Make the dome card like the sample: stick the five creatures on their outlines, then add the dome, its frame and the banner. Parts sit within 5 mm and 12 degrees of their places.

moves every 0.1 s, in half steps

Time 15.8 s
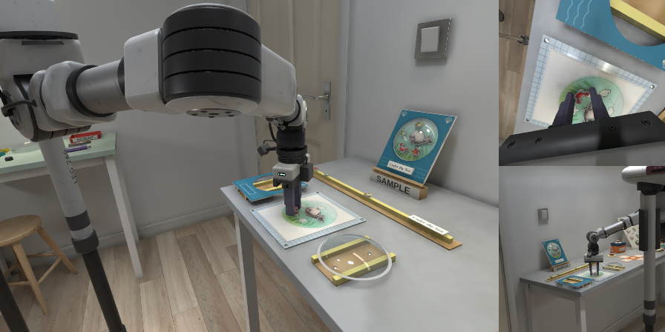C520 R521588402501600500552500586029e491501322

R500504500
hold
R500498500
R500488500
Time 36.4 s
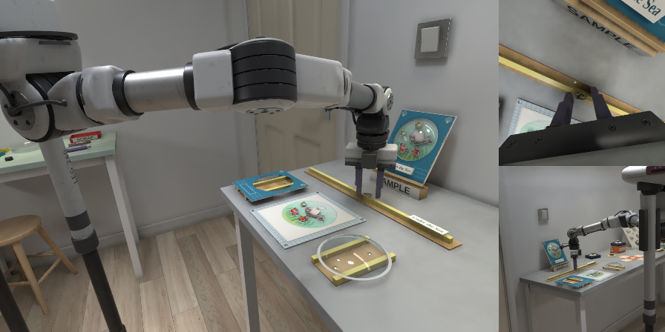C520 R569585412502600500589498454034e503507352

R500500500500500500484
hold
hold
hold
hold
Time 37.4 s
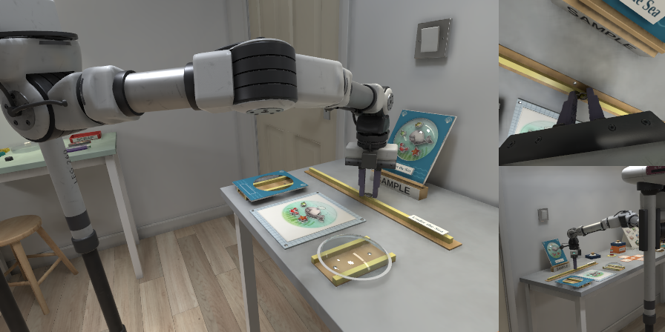C520 R569585412502600500589498454020e503507352

hold
R500490500
R496478498
R474472493500504500500
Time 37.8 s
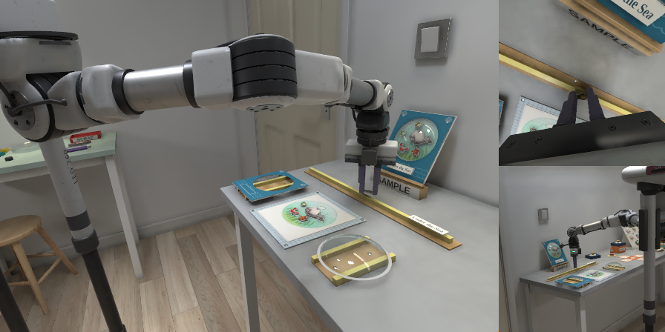C520 R569582412502600500589498454020e503506352

R446476487500510500500
R421484482500514500500
R405492482501516502500
R397504481501518502500
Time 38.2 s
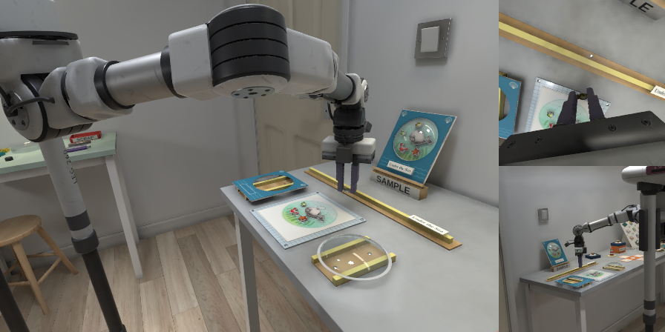C520 R552579409502600500584498446020e499499340

R401514480501518502500
R428522484498516501500
R457526491498512501500
R482518497500508500500
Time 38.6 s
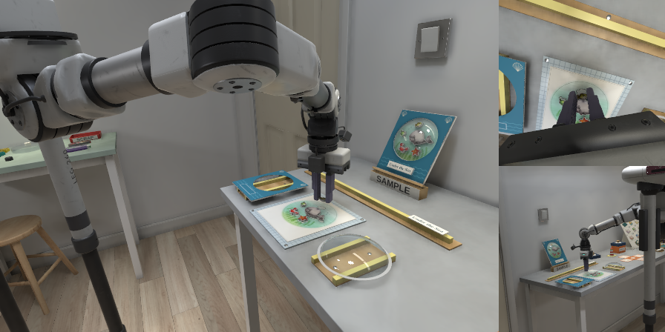C520 R539584406502600499578498437020e496496333

R493508498
hold
hold
R501510502500502503500
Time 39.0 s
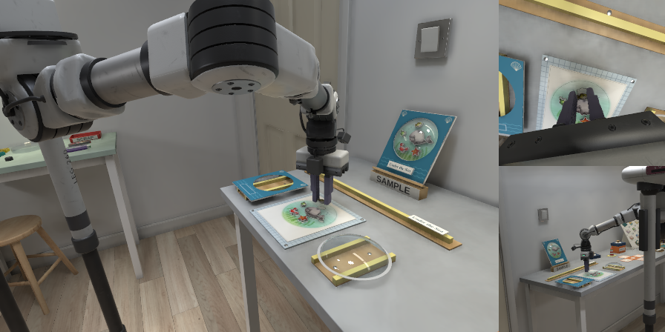C520 R539584406502600500577498437020e495497332

R501518502
R498520501
R500514500500502500505
hold
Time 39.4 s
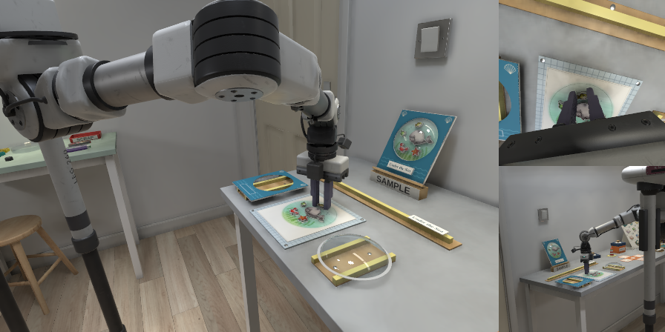C520 R538588406501600499576499435020e496499333

hold
R500500500
R500498500
R500488500
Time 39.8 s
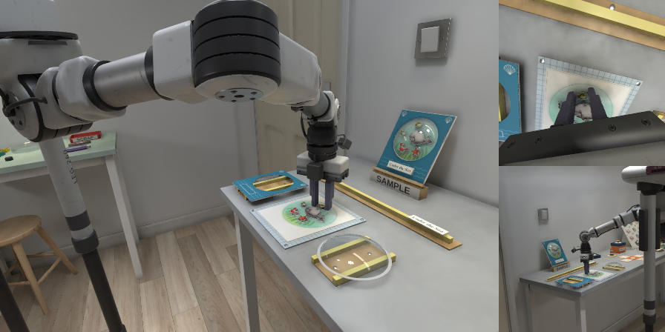C520 R538587406501600499576499435025e496499333

R503480497
R511484486
R521494475
R516506479
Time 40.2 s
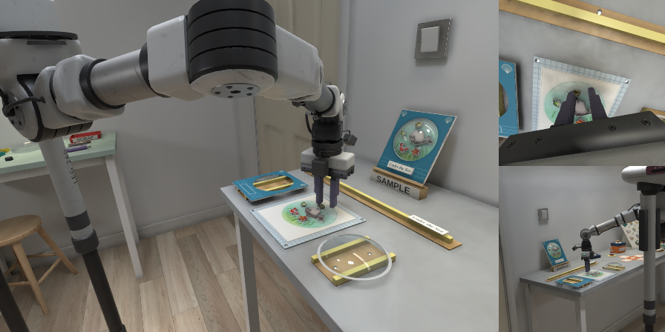C520 R541585403501600499576499435025e495498331

R506512492
R500512500
R500508500
R500506500
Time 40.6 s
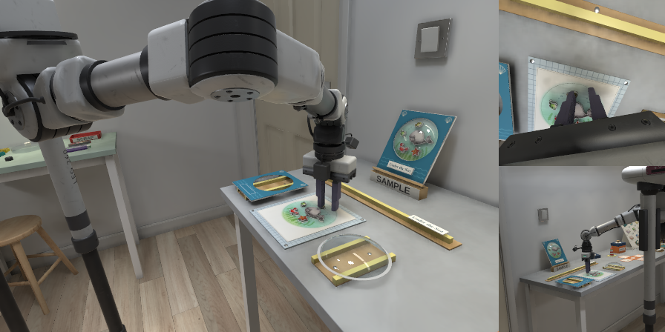C520 R541586402501600500576499435025e495499331

hold
hold
R500488500
R500470500500502500540
R500464497499510498540
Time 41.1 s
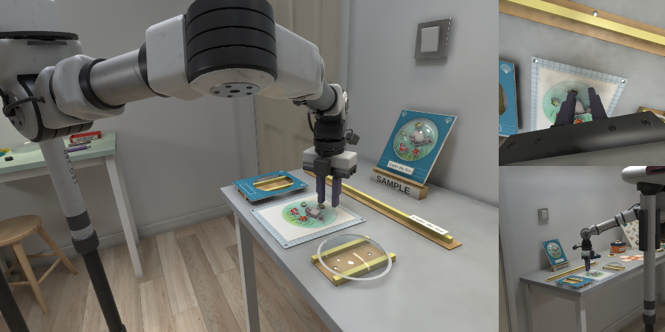C520 R542583402501600500576499434025e495497331

R499470493499522498540
R500476487500532500540
R501478479500536500540
R500482472500538500540
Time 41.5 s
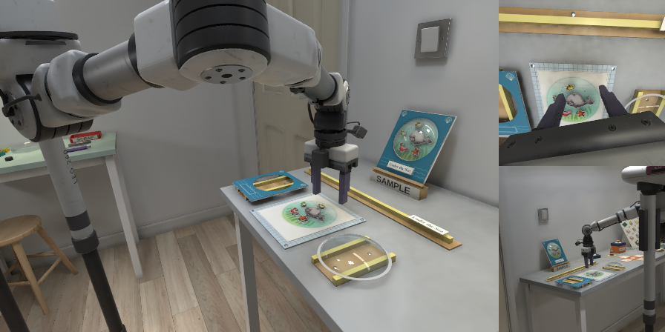C520 R541578399501600499559498419065e493493329

R500486469500540500540
R500490469500540500540
R500494469500540500540
R501496466500540500528
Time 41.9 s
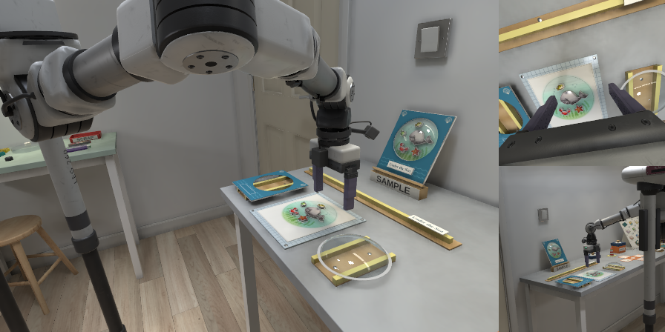C520 R541576393501600499534499406103e490490325

R501496466500540500500
R499498464500538500500
R499498467500538500500e484498477
R498500466500540500500
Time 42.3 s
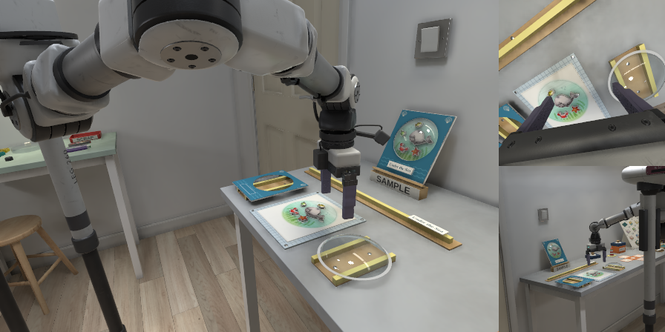C520 R541575386501600499507499400110e487489320

R499500467500540500500
R499500464500540500500
R501500466500538500500
R501500466500538500500
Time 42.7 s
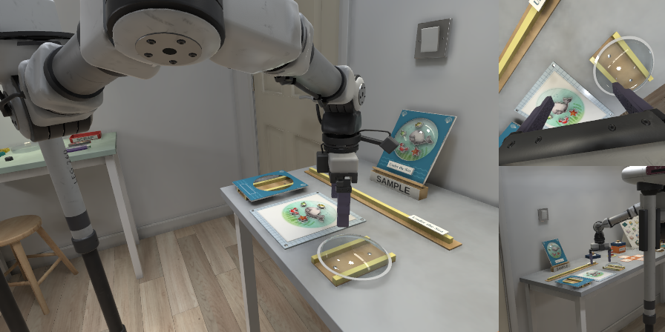C520 R541575378501600499479499402110e483487317

R501500466500538500500
R499500464500540500500
R499500464500540500500
R499500467500540500500
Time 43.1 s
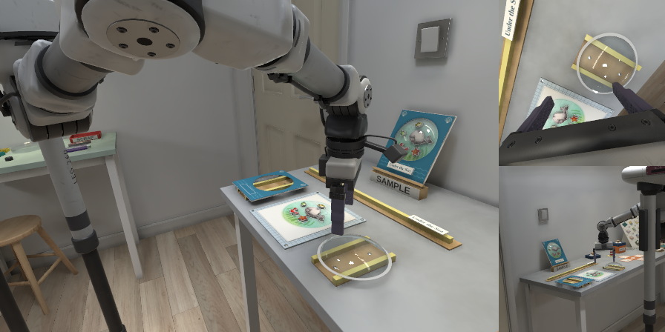C520 R541575371501600499452500412110e480486313

R499502467500540500500
R499502467500538500500
R501502466500538500500
R501502466500540500500
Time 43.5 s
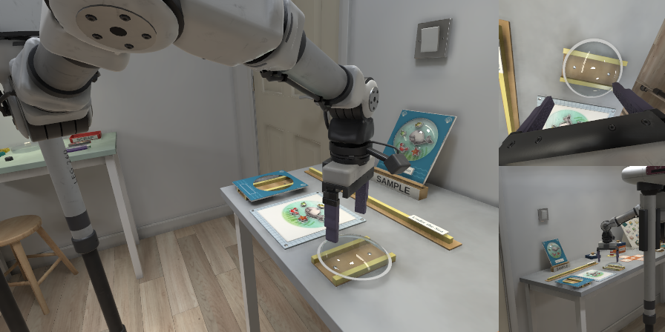C520 R540576365501600499430500429110e477484311

R501504466500540500500
R501506466500540500500
R500506469500538500500
R499508477500534500500
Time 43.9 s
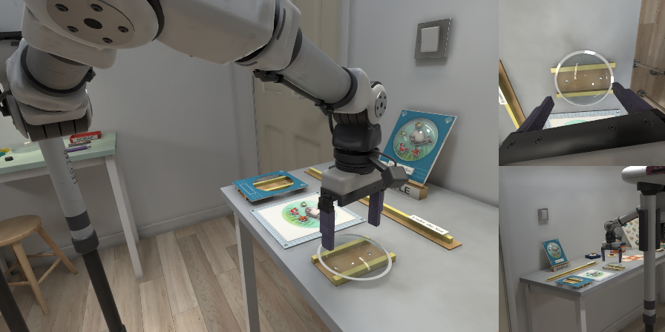C520 R540577358501600499413501451110e474483309

R499508486500528500500e493512488
R499506493500516500500
R499502498500506500500
hold
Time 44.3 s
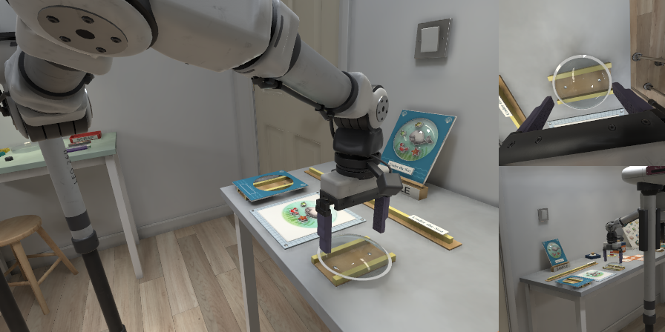C520 R540578357501600499408501460110e473484307

R501500502
R500504500
R497520500
R494534499
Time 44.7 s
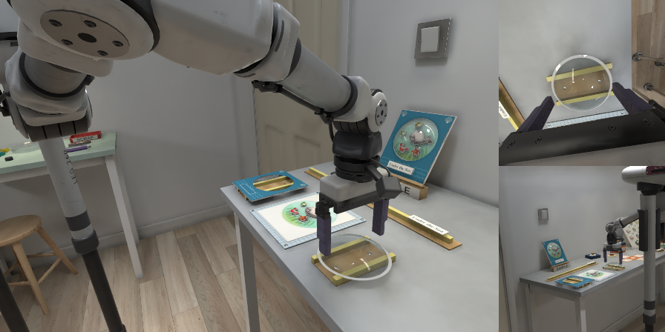C520 R540580357501600499408501460110e474485307

R497534500
R500526500
R500516500
R499514498
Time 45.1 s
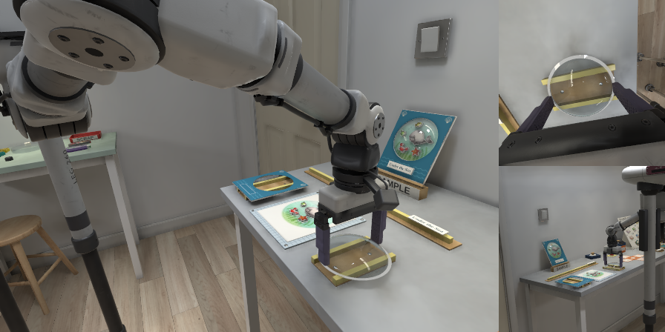C520 R540584357501600499408501460110e475488307

R500514500500500500496
hold
hold
hold
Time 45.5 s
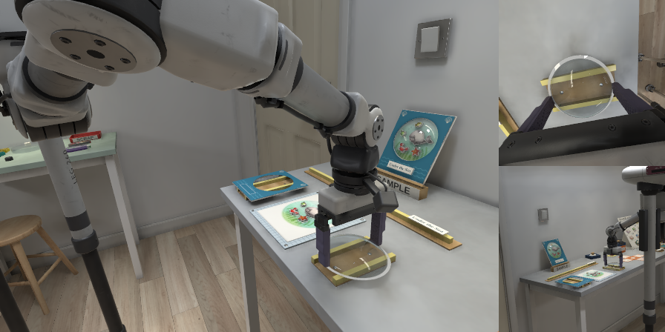C520 R540585357502600499408501460108e475488307

hold
hold
hold
hold
R500502500
hold
hold
R500500500
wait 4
R500488500
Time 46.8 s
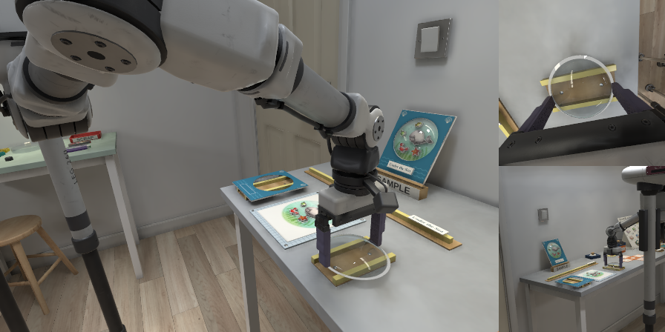C520 R540585357502600499408501460107e475488307

R498478504
R493472526
R486478555
R480486586
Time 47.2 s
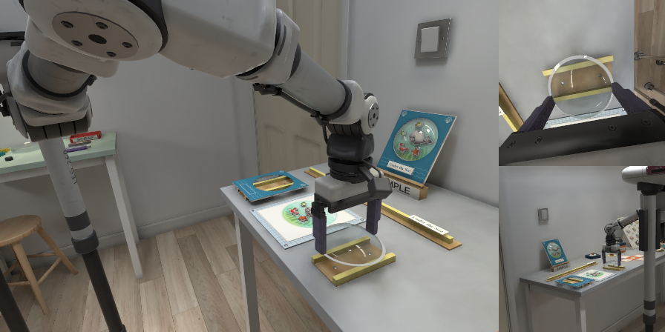C520 R538581362502600499408501460107e475485309

R475492603
R470498609
R470500609500502500500
R470506609
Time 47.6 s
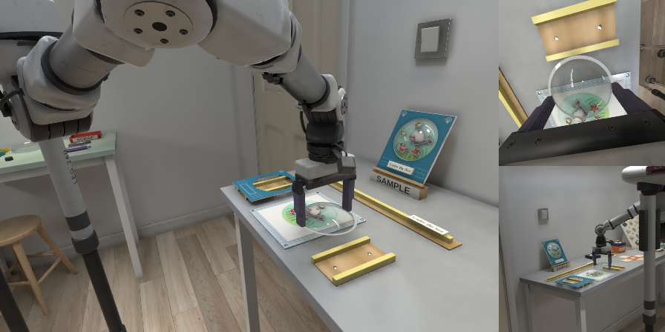C520 R533580384502600499408501460107e483483319

R473510602
R478520577501500502500
R487524547
R495518519
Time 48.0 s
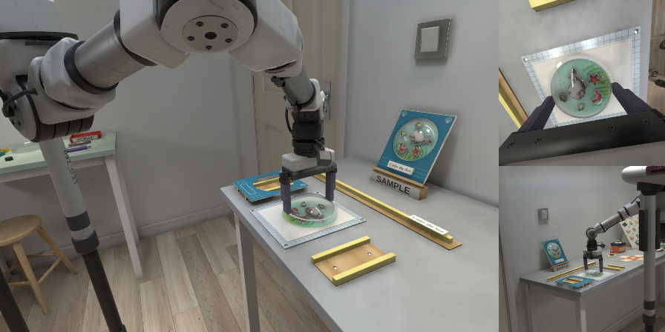C520 R529583400501600499408501461107e491485329

R498506507
R500500500
hold
hold
R500508500
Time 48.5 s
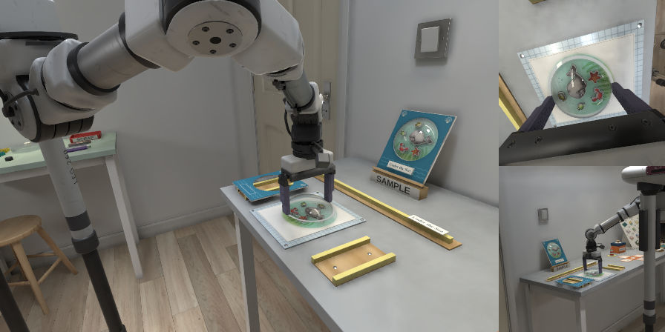C520 R529584401501600500408501461107e491486330

R500516500
R500520500
R500518500500500500503
hold
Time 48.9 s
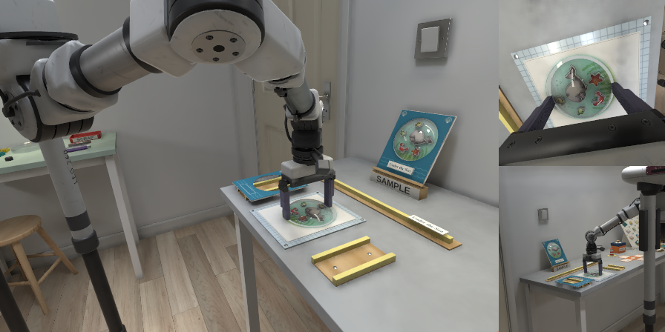C520 R529587401501600500408501461107e492488330

hold
hold
hold
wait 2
R500502500486500496500
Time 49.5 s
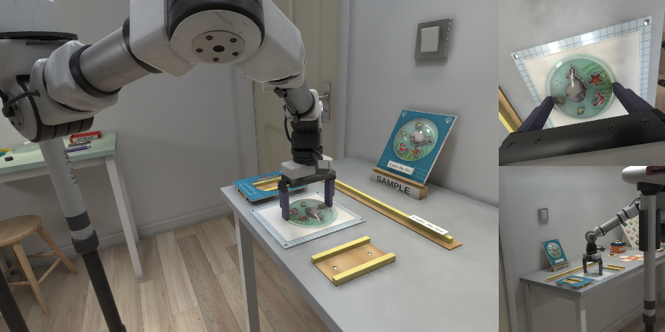C520 R529588401501600500408501461110e492488330

R500502500474500490500
R498502501469500487500e521492555
R498502501469500487500e521506548
R498502501469500487500e522510552
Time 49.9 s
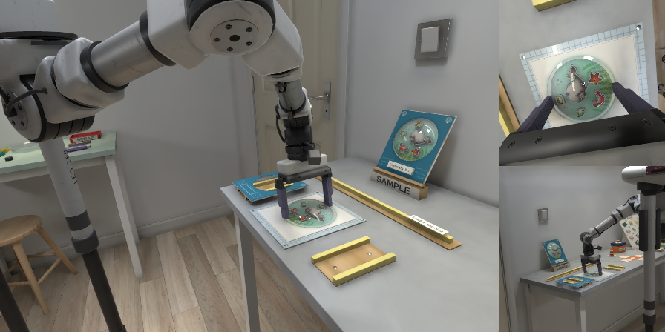C520 R529587401509598480408501461110e496485340

R500500500469500487500e520512550
R500496500480500491500e512512524
R500490500494500499500e503514497
R500482500512500506500e491508464
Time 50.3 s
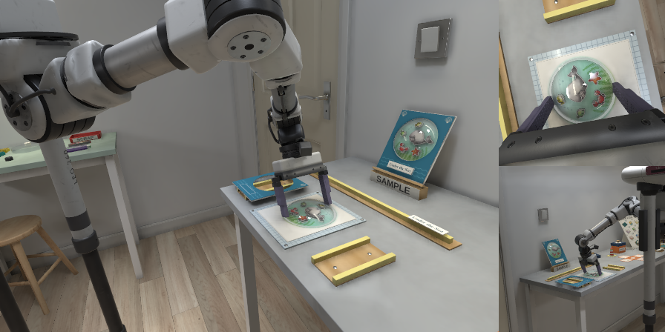C520 R529586401515593466408501461110e498488345

R500478500524500511500
R500478500531500513500
R500480500533500515500
R500484500533500515500
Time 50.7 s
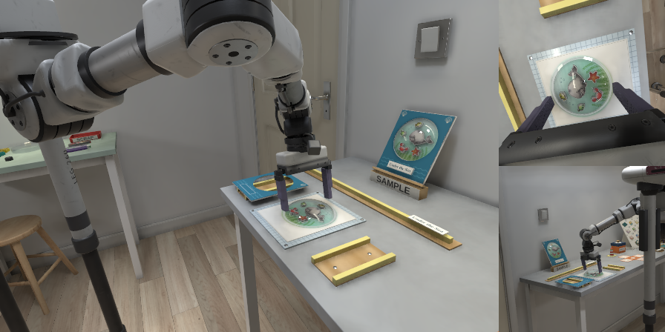C520 R529582401507599485408500461110e494489333

R502488499529500513500
R501494502519500508500
R501498502
hold
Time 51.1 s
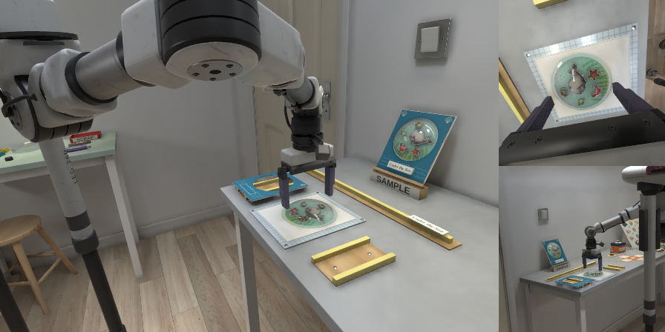C520 R529580401501600499408501461110e491492325

hold
R499494514500500500460
R498490533500500500460
R497490562500500500460
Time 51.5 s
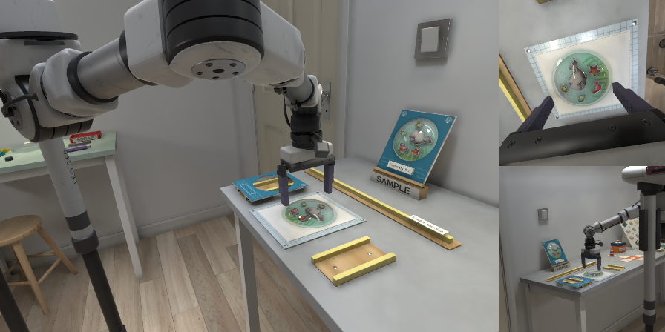C520 R529579404501600499408501461110e492492327

R494494585
R493496599500500500460
R491498600500500500460
R493500599500500500460
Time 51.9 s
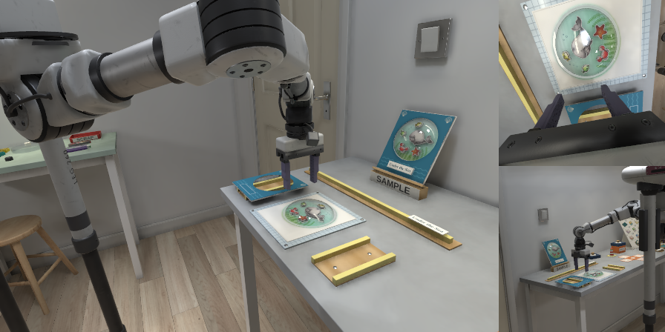C520 R528578423501600499408500461070e499493342

R494502600500500500460
R494504600500500500460
R493506596500500500469
R494512572
